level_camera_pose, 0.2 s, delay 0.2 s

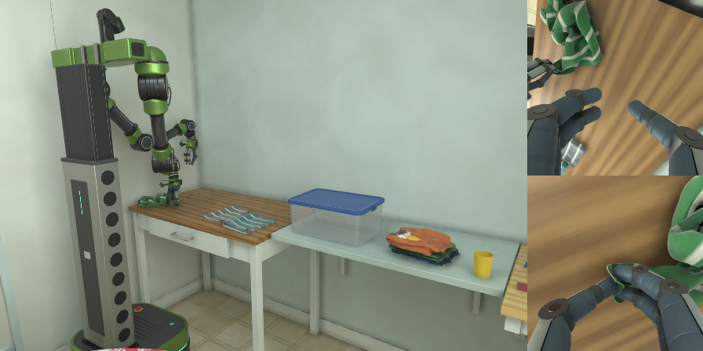R -538 577 2153, -15 97 19, -58 -24 78, 0, tips 0 -4 140, 12 7 144, -12 6 144. L -476 390 2408, -9 96 -26, 34 27 90, 29, tips 0 23 145, 12 -23 147, -12 -22 146. Base. Camera 1400, 0 20 98, 100 2 0
R366644788485597519442476578000t500500500i500500500m500500500 L381597852491596474534527590029t500500500i500500500m500500500 B500500500

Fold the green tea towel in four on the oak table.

R382639787480597517427474564000t500514493i500486493m500486493 L382598852491596475533527591029t500500501m500501500
